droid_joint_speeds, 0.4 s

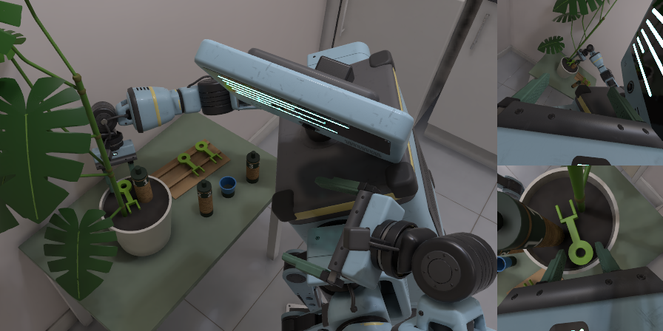R joints 96 16 -59 47 -97 92 -92, 628 -138 186, -18 38 -91, 89 45 1, 56. L joints 96 101 30 134 -33 84 64, 157 256 677, 71 -52 -47, -34 -84 41, 110. Torso joints 384. Base. Camera 224 615 1226, 4 -64 -77, -100 -8 2

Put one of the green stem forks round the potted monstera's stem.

[0.00, 0.00, 0.00, 0.00, 0.00, 0.00, 0.00, 0.65, 0.00, 0.00, 0.00, 0.00, 0.00, 0.00, 0.00, 0.00, 0.000, 0.000, 0.000, 0.000]
